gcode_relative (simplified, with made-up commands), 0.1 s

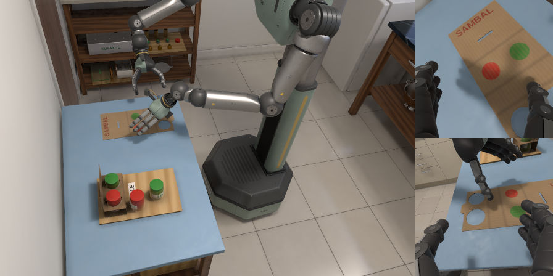R 586 -107 895, 1 89 -45, 99 -7 -10, 108, tips 0 -64 145, 23 62 146, 0 62 146, -23 62 146. L 650 62 863, 58 -21 -79, -63 -72 -27, 126, tips 0 76 145, 23 -74 147, 0 -74 147, -23 -74 147. Base. Camera 859 1120 2007, -29 -59 -75, -94 34 9

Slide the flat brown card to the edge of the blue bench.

T1 G91 G1 X-0.4 Y-0.1 Z-0.2 A0.1 B0.1 C0.1 S107.5
T2 G91 G1 X0.5 Y0.2 Z-0.8
